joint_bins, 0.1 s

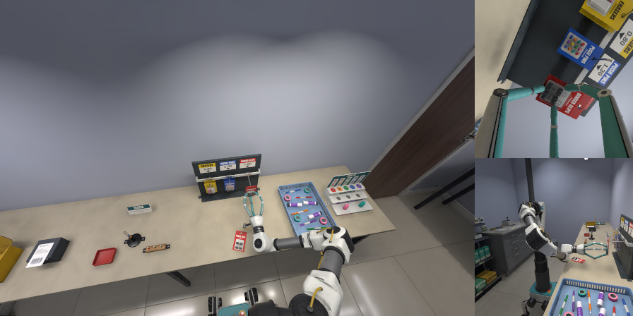R joints 61 52 -117 109 -51 -81 127, 623 -193 157, 100 -1 5, -5 0 100, 50, tips 0 -29 199, 28 17 199, -28 17 200. Torso joints 414. Base. Camera 65 -21 1100, 69 -10 -72, -15 -99 0

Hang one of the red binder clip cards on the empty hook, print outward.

128 126 129 124 129 130 130 52 128 128 128 128 128 128 128 128 128 128 128 128 128
